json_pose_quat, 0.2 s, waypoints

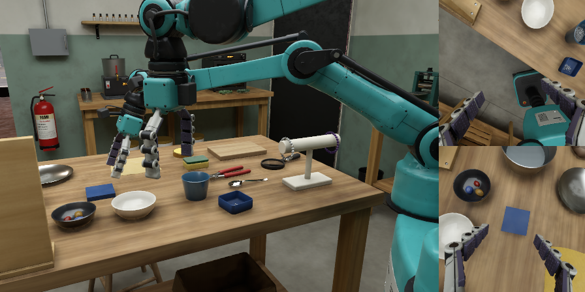R 832 -31 957, 28 29 -92, 71 -71 0, 98. L 525 178 1078, 0 0 -100, 0 -100 0, 116. Camera 236 688 1295, 34 -89 -29, -93 -36 0
{"right": {"position": [0.832, -0.031, 0.957], "rotation": [0.080, -0.905, -0.374, -0.188], "gripper": 0.098}, "left": {"position": [0.525, 0.178, 1.078], "rotation": [0.000, -1.000, 0.000, 0.000], "gripper": 0.116}}

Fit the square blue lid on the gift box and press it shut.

{"right": {"position": [0.866, -0.011, 0.944], "rotation": [0.085, -0.902, -0.369, -0.205]}, "left": {"position": [0.525, 0.177, 1.079]}}
